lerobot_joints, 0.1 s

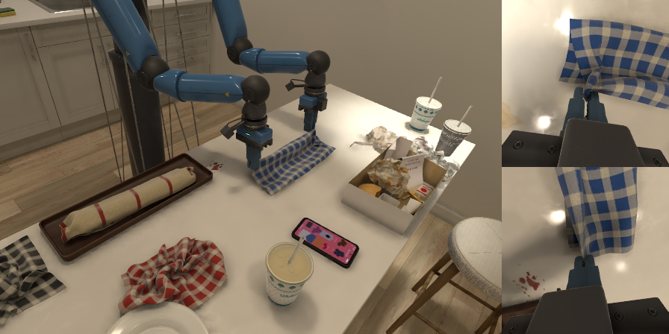R joints -17 25 78 -2 -98 -72, 585 -63 978, 10 0 -99, 99 -1 10, 3. L joints 3 20 87 1 -100 -3, 577 238 977, 11 -1 -99, 0 -100 1, 9. Torso joints 809. Base. Camera 1043 -650 1560, -49 61 -63, 73 67 9
{"right_j1.pos": -17.5, "right_j2.pos": 25.3, "right_j3.pos": 78.3, "right_j4.pos": -1.7, "right_j5.pos": -98.0, "right_j6.pos": -72.2, "right_grip.pos": 3, "left_j1.pos": 3.0, "left_j2.pos": 19.9, "left_j3.pos": 86.6, "left_j4.pos": 0.8, "left_j5.pos": -100.2, "left_j6.pos": -2.8, "left_grip.pos": 9, "t1.pos": 809.0, "forward.pos": 0.0, "left.pos": 0.0, "turn_left.pos": 0.0}

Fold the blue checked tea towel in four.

{"right_j1.pos": -17.5, "right_j2.pos": 25.3, "right_j3.pos": 77.1, "right_j4.pos": -1.4, "right_j5.pos": -97.4, "right_j6.pos": -72.1, "right_grip.pos": 4, "left_j1.pos": 3.1, "left_j2.pos": 19.8, "left_j3.pos": 85.4, "left_j4.pos": 0.7, "left_j5.pos": -99.7, "left_j6.pos": -2.9, "left_grip.pos": 8, "t1.pos": 809.0, "forward.pos": 0.0, "left.pos": 0.2, "turn_left.pos": 0.0}
